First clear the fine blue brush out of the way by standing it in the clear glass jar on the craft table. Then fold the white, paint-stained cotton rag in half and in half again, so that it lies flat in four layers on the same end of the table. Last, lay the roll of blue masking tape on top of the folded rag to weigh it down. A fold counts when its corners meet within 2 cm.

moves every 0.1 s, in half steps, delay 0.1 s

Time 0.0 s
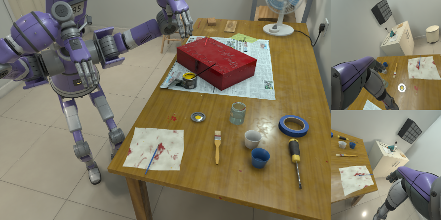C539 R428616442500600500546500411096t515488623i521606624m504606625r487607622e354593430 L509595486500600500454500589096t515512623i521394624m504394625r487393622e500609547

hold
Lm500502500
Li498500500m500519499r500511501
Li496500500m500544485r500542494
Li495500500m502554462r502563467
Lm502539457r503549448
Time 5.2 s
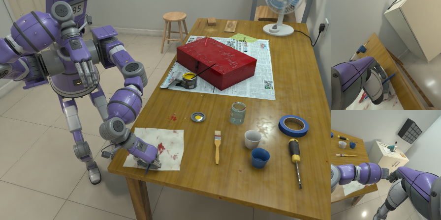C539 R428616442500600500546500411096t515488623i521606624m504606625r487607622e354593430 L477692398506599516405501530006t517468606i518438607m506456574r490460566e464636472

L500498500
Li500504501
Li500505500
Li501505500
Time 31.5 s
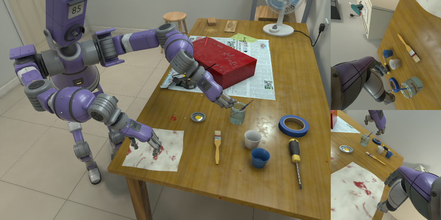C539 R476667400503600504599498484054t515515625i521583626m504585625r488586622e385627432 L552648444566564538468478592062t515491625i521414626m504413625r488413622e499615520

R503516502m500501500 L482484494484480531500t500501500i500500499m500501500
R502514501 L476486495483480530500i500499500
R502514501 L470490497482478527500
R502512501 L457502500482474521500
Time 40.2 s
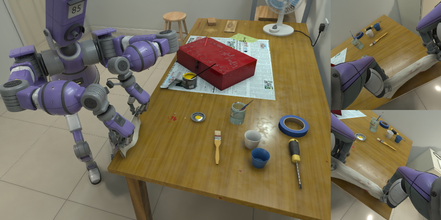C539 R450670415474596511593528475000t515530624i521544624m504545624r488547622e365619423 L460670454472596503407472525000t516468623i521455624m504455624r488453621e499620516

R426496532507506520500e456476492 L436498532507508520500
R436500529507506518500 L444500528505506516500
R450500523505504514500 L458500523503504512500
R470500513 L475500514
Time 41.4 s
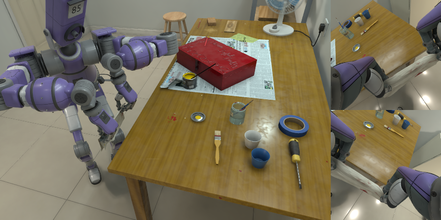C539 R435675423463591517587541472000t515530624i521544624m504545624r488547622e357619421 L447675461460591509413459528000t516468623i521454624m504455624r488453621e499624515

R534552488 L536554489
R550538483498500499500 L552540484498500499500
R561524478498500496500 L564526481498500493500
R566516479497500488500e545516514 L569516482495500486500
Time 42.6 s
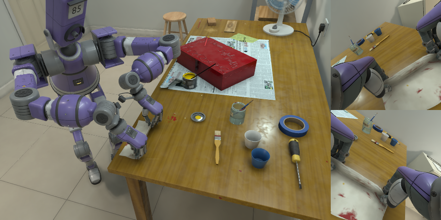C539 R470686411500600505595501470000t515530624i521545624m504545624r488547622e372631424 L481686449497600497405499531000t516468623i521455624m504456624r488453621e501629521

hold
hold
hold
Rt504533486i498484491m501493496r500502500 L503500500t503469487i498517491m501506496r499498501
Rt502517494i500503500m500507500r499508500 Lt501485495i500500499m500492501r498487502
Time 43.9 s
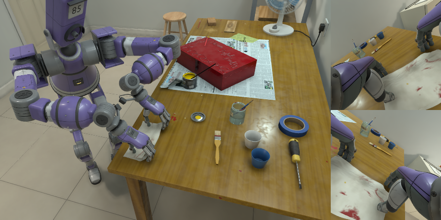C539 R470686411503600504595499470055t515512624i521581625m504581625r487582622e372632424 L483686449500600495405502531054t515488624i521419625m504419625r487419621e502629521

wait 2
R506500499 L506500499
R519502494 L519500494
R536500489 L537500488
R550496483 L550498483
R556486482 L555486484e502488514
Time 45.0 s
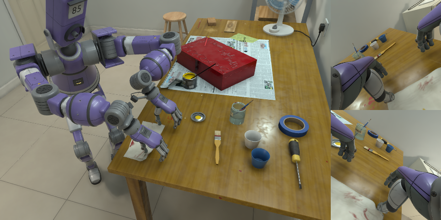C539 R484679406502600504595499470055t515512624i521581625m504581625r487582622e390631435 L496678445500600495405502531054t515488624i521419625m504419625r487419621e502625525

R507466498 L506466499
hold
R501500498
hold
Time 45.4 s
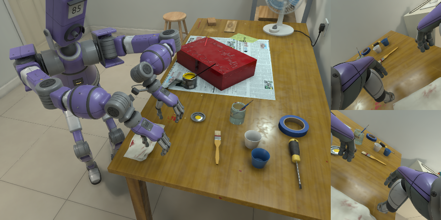C539 R485673406502600504595499470055t515512624i521581625m504581625r487582622e391629436 L497672444500600495405502531054t515488624i521419625m504419625r487419621e502624525

R496498502498494499500 L497500500500506500500
R486498509498480499500 L491498498500520500500
R475498514498468499500 L487498498500532500500
R470496517498462499500 L486496499500538500500
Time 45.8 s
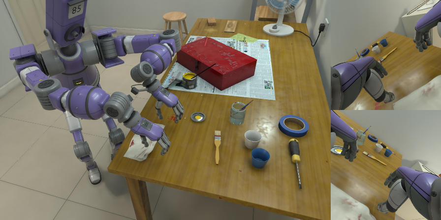C539 R483672407503600503598498479055t515512624i521581625m504581625r487582622e388630433 L496672444500600495408502539054t515488624i521419625m504419625r487419621e503625527

R471496518498460499500e473502480 L486496499500540500500e503498530
R471496518498460499500 L484496498500540500500
R472496517498460499500 L484496498500538500500
R471498516500462500500 L484496498499538502500
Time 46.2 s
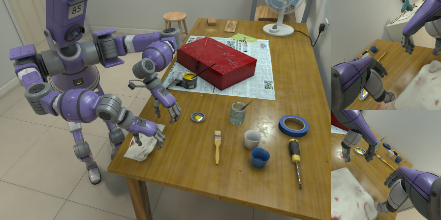C539 R477671411503600502600497507055t515512624i521581625m504581625r487582622e382631430 L493672444499600496423502563054t515488624i521419625m504419625r487419621e503625533

R472498517500460500500 L486496499499538502500
R470496517498460499500 L486496499500538500500
R470496517497462500500 L484496498500540500500
R470496517497460500500 L482498497500540500500
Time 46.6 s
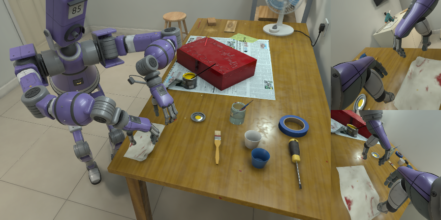C539 R471671414503600502594496534055t515512624i521581625m504581625r487582622e380633428 L490671444498600496443502582054t515488624i521419625m504419625r487419621e504626538

R474496518500460500500 L486498499499538502500
R472498517500462500500 L486496499499538502500e501496516
R471496518498462499500 L484494498500540500500
R470496517498460499500 L484494498500540500500
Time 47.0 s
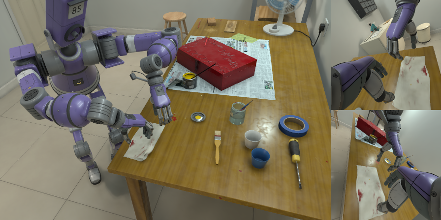C539 R465670418503600501581497559055t515512624i521581625m504581625r487582622e380634428 L486670443496600496468502595054t515488624i521419625m504419625r487419621e504626540

R474498518497460500500 L485498496502538501500
R479500522499460502500e511492508 L484500491502538501500
R487502530500462500500 L483504480500538500500
R497506538498462499500 L482508467499540502500
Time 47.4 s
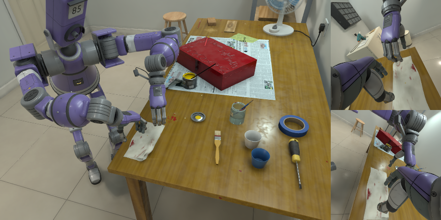C539 R460670422503600501561497580055t515512624i521581625m504581625r487582622e382633429 L483670442495600498496501600054t515488624i521419625m504419625r487419621e504627539

R507512548498462499500e533496520 L484512455499540502500
R515516554497460500500e538486529 L484516448500540500500
R516520549497466500500e537488528 L486520452500534500500
R510532530498480499500e522504514 L490532470500520500500
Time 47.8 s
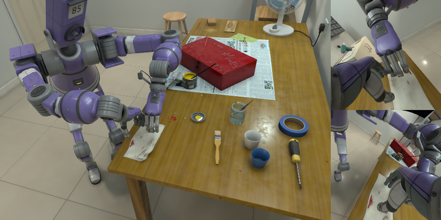C539 R462672432504600500536498593055t515512624i521581625m504581625r487582622e388632434 L479672433494600500524501597054t515488624i521419625m504419625r487419621e503628527

R504534515500490500500 L496534485498508499500
R499522504 L498522496498502499500
hold
hold
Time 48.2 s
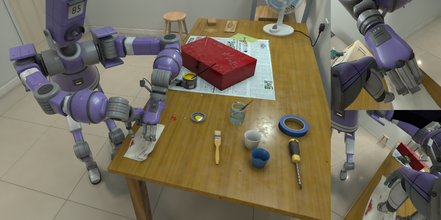C539 R463677435504600500529499596055t515512624i521581625m504581625r487582622e389633435 L478677430495600500530502595054t515488624i521419625m504419625r487419621e503630525

hold
R500516500 L502516501
R500534500 L502534501
R500546500 L502546501
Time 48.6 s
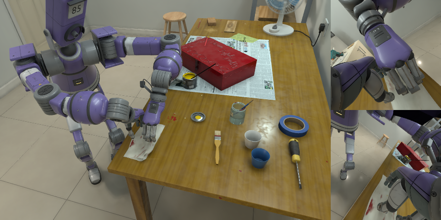C539 R463681435504600500530499595055t515512624i521581625m504581625r487582622e389635434 L478681430495600500530502595054t515488624i521419625m504419625r487419621e503631526

R499544502 L500544500
R499538502 L499540502
R502530501 L499532502
R502518501 L499518502
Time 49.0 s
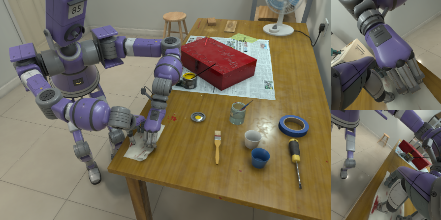C539 R463688435504600500530499595055t515511624i521581625m504581625r487582622e389639435 L478688430495600499530502595055t515488624i521419625m504419625r487419621e503634525

Rt500501500
hold
hold
Rt500505500i500497500m500498500r500497500 Lt501496500i500503500m500502500r500503500
Rt500506500i500495500m500495500r500495500 Lt501494500i500505500m500505500r500505500
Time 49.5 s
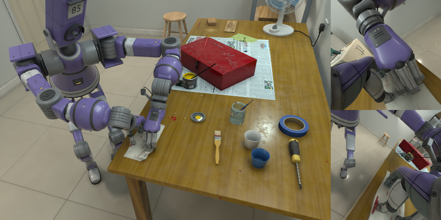C539 R463688435504600500530499595056t515511624i521580625m504581625r487582622e389640435 L478688430495600500530502595055t514488624i521419625m504419625r487419621e503634525

Rr500495500 Lr500505500
Ri500495500m500495500r500495500 Li500505500m500505501r500505500
Ri500495500m500496500r500495500 Li500505500m500504501r500505500
Rt500506500m500496500r500495500 Li500505500m500505500r500505500
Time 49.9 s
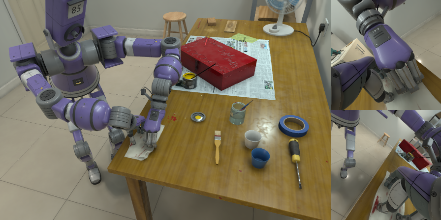C539 R463688435504600500530499595050t515512624i521577625m504575625r487575622e389640435 L478688430495600499530502595047t514486624i521425625m504424625r487425621e503634525

Rt500501500i500496500m500496500r500495500 Lt500495501i500505500m500505500r500505500
Ri500496500m500496500r500495500 L502514501i500505500m500505500r500505500
Ri500496500m500496500r500494500 Lt501494500i500505500m500505500r500505500
Ri500496500m500496500r500494500 Lt501494500i500506500m500505500r500505500
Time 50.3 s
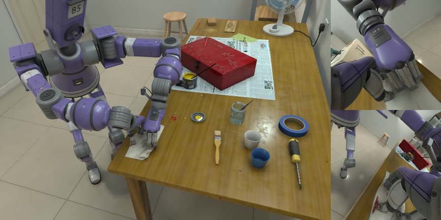C539 R463688436504600500530499595046t515511624i521574625m504570625r487569622e389640435 L478688430495600500530502595040t514485625i521431626m504429625r487432621e503634525

Ri500496500m500496500r500494500 Lt501498500i500506500m500505500r500505500
Ri500495500m500496500r500494500 Li500506500m500505500r500505500
Rm500496500r500494500 Li500506500m500505500r500505500
Ri501495500m500496500r500494500 Li500506500m500505500r500505500
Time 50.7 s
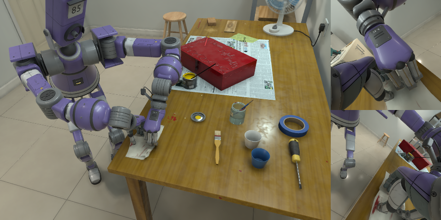C539 R463688436504600500530499595042t515511624i520571625m504565625r487561622e389640435 L478688430495600500530502595033t515485625i521439626m504435625r487438621e503634525

Ri501495500m500496500r500494500 Li500506500m500505500r500505500
Ri500495500m500496500r500494500 Li500506500m500506500r500505500
Ri500495500m500496500r500494500 Lt500498500i500507500m500506500r500505500
Ri500495500m500495500r500494500 Li500507499m500506500r500505500
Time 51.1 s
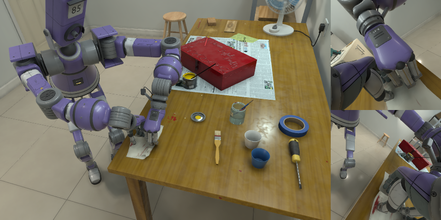C539 R463688436504600500530499595037t515511624i521567626m504560625r487553622e389640435 L478688430495600499530502595027t515485625i521446626m504440626r487445622e503634525

Ri500494500m500495500r500494499 Li500506499m500506500r500505500
Ri500494500m500495500 Lt501487499i500505498m500503499r500505500
Ri500494500m500495500 Lt502471494i499512495m500506497r500504500
Ri500499500m500495500 Lt504459487i498519491m500510495r500503500
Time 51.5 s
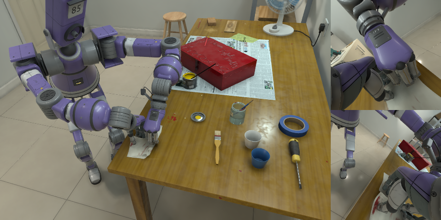C539 R463688436504600500530498595031t515512624i521561626m504554625r487548622e389640435 L478688430495600499530502595018t515481625i521453625m504445625r487451622e503634525

Rm500495500 Lt504461485i498520490m501512495
Rm500495500 Lt504467486i498518490m501510497
Rt502520498i500492498m500497498r500503500
Rt503534493i499484494m500493495r500502500 Lt504466485m500508497
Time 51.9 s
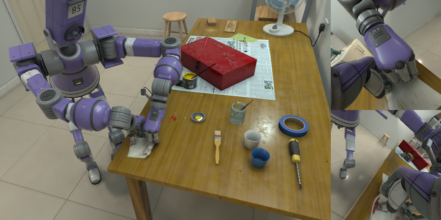C539 R463688436504600500529498596027t514512624i521559625m504549626r487547621e389640435 L478688430495600499530503595000t515469623i520456624m505453623r487453622e503634525

Rt505543487i499479491m501490494r501500500 Lt504466485m500509496
Rt504533488i499483493m501490496 Lt504465484
Rm502490496r500498500
Rt504530488i499483493 Lm501509495
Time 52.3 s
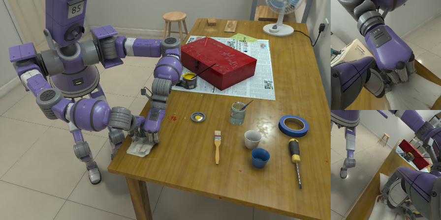C539 R463688436504600500530499596000t515532622i520548623m504546624r488548621e389640435 L478688430495600499530503595000t515468623i521455624m504454624r487453622e503634525

Rt504531487i498482492
Rt504532486i498481492
Rt505533485i498480490
R498508496t505534485m502489494
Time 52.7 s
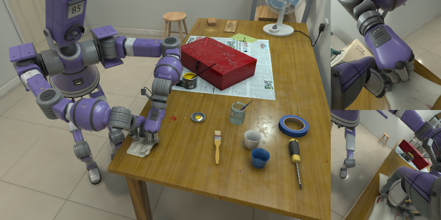C539 R463688436504600500530499595000t515531623i521546624m504546625r487548622e389640435 L478688430495600499530503595000t516468623i521455624m506454624r487453622e503634525

R498498496
R500492497
Rt505535484i498480489
hold
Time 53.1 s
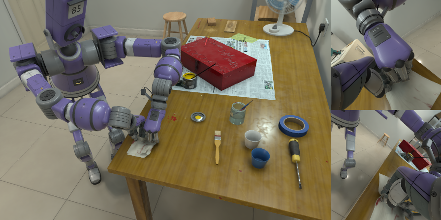C539 R463687435504600500530499595000t514532623i520546624m503547625r487548622e389639435 L478688430495600499530503595000t516468623i521455624m506454624r487453622e503634525

hold
hold
hold
R501502498
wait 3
Rt504529489i498487493m502494496r500502500
Rt502515497i500502499m501505499r500508500
Rt500502500i500513501m500511499r500509499
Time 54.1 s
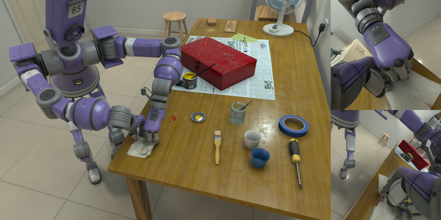C539 R463687435504600500530499595000t515533623i522547624m505548625r487549622e389639435 L478688430495600499530503595000t516468623i521455624m506454624r487453622e503634525

Rt500499501i499516502m499512500r501512500
R501502498t500496501i499511500m499510500r500508500
Ri500504500m500504501r500504500
Rt500499500i500499499
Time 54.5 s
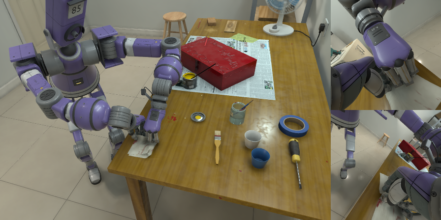C539 R463687435504600500530499595015t515533624i521563625m504562625r487562621e389639435 L478688430495600499530503595000t516468623i521455624m506454624r487453622e503634525

Ri500498500m500499500
hold
R500502503
R502502507
R502502507
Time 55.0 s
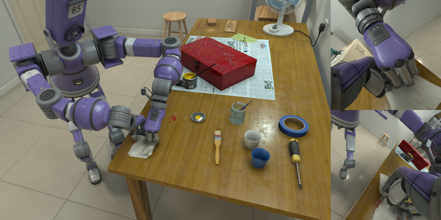C539 R463687436504600500530499595014t515532624i521561625m504561625r487562621e389639434 L478688430495600499530503595000t516468623i521455624m506454624r487453622e503634525

R504506505
R502512501
R501514498
R501516498
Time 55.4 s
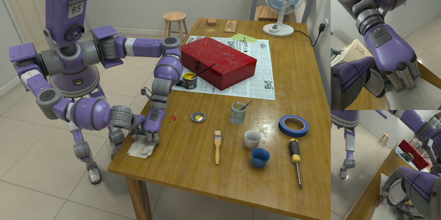C539 R463688437504600500530499595014t515532624i521561625m504562625r487562621e389640435 L478688430495600499530503595000t516468623i521455624m506454624r487453622e503634525

hold
Rr500499500
Rt501504499i500497499m500499499r500494500
Rt501508498i500495498m500497499
Rt501512497i500493498m500496499
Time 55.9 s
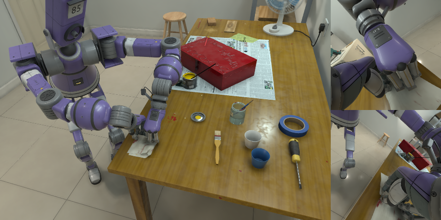C539 R463688437504600500530499595011t515534623i521559624m504561625r487557621e389640435 L478688430495600499530503595000t516468623i521455624m506454624r487453622e503634525

Rt503521492i499489496m501494498
Rt504530485i499484493m501491496
Rt504525487i499485494m501492497r500499500
hold
